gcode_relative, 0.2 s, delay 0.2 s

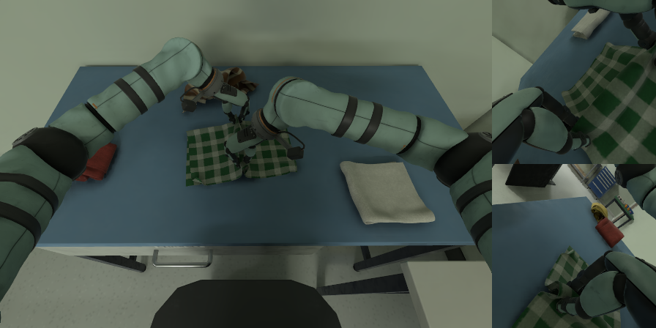R 446 14 841, 0 2 -100, -7 100 2, 0, tips 13 29 106, 18 41 105, 2 42 106. L 579 22 842, 0 -3 -100, -7 100 -3, 0, tips 13 -31 105, 18 -42 105, 5 -42 106. Base. Head 0 48. Camera 167 0 1298, 52 0 -86, 0 -100 0

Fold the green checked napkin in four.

T1 G91 G1 X0.2 Y0.1 Z1.9 A0.4 B-0.1 C0.0 S0.0
T2 G91 G1 X0.0 Y0.8 Z1.5 A-0.3 B0.0 C0.0 S0.0
